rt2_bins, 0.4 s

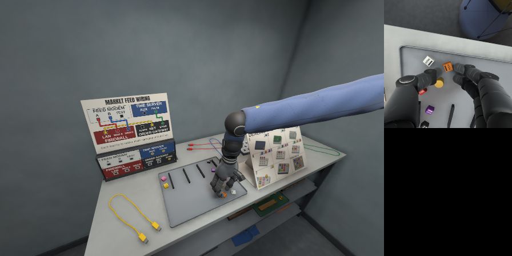R 575 -95 43, -3 2 -100, -57 82 4, 24, tips 0 -24 177, 15 23 178, -15 23 178. Base. Camera 146 6 594, 88 11 -46, 12 -99 0

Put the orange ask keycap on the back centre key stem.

0 128 129 115 128 126 130 215 128 128 128 128 128 128 128 128 128 128 128 128
